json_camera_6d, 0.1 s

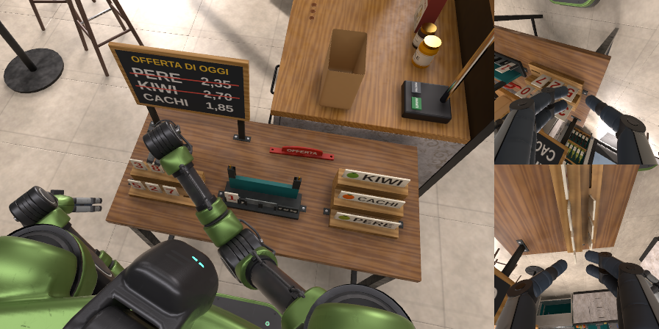R -278 -35 1065, -39 38 84, -18 86 -47, 26, tips 0 -23 145, 12 21 146, -12 21 146. L -473 122 1056, 45 9 89, -89 4 45, 25, tips 0 22 145, 12 -21 146, -12 -21 146. Base. Camera 1991, -2 -46 -89
{"right": {"position": [-0.278, -0.035, 1.065], "rotation": [0.904, 0.334, 0.266, -0.181, 0.864, -0.470], "gripper": 0.026, "thumb": [0.000, -0.023, 0.145], "index": [0.012, 0.021, 0.146], "middle": [-0.012, 0.021, 0.146]}, "left": {"position": [-0.473, 0.122, 1.056], "rotation": [-0.006, 0.995, -0.096, -0.893, 0.038, 0.448], "gripper": 0.025, "thumb": [0.000, 0.022, 0.145], "index": [0.012, -0.021, 0.146], "middle": [-0.012, -0.021, 0.146]}, "base": [0.000, 0.000, 0.000]}

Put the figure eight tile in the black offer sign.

{"right": {"position": [-0.310, -0.031, 1.096], "rotation": [0.903, 0.335, 0.269, -0.187, 0.870, -0.456], "gripper": 0.027, "thumb": [0.000, -0.023, 0.146], "index": [0.012, 0.021, 0.146], "middle": [-0.012, 0.020, 0.146]}, "left": {"position": [-0.473, 0.122, 1.056], "rotation": [-0.007, 0.995, -0.096, -0.893, 0.037, 0.448], "gripper": 0.026, "thumb": [0.000, 0.022, 0.145], "index": [0.012, -0.021, 0.146], "middle": [-0.012, -0.021, 0.146]}, "base": [0.000, 0.000, 0.000]}
